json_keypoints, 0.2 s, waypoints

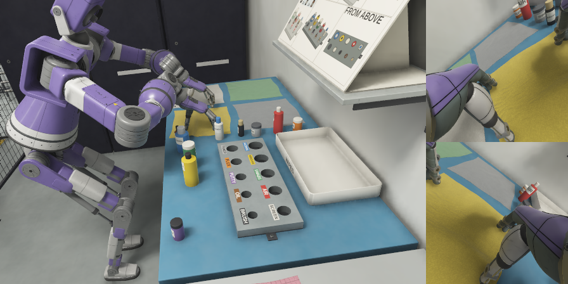R 496 -95 26, 0 0 -100, 100 -6 0, 96, tips 15 -9 124, 21 102 125, 4 102 126, -13 102 122. L 508 90 29, 1 0 -100, -100 6 -1, 95, tips 15 8 124, 21 -102 125, 4 -102 125, -13 -103 122. Base. Camera 482 -1158 597, 5 85 -52, 99 -10 -8
{"right": {"points": [495.8, -94.5, 145.8, 438.2, -91.6, 25.7, 553.8, -98.6, 25.9], "thumb": [14.6, -8.7, 124.1], "index": [21.2, 102.2, 125.4], "middle": [3.5, 102.0, 125.6], "ring": [-12.7, 102.0, 121.9]}, "left": {"points": [507.2, 90.0, 148.7, 450.6, 93.7, 28.3, 565.9, 87.0, 29.2], "thumb": [14.8, 8.5, 124.1], "index": [20.9, -102.0, 125.5], "middle": [3.8, -101.9, 125.4], "ring": [-13.0, -102.8, 121.8]}, "base": [0.0, 0.0, 0.000]}

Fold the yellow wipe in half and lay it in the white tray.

{"right": {"points": [494.6, -93.4, 145.7, 436.9, -90.5, 25.7, 552.5, -97.5, 25.8], "thumb": [14.8, -8.4, 124.4], "index": [21.1, 101.8, 125.9], "middle": [3.6, 102.2, 125.6], "ring": [-12.6, 102.2, 121.9]}, "left": {"points": [507.2, 90.0, 148.6, 450.5, 93.7, 28.1, 565.9, 87.0, 29.0], "thumb": [14.7, 8.0, 124.1], "index": [20.8, -102.4, 125.6], "middle": [3.8, -101.5, 125.7], "ring": [-13.0, -102.9, 121.7]}, "base": [0.0, -0.1, 0.000]}
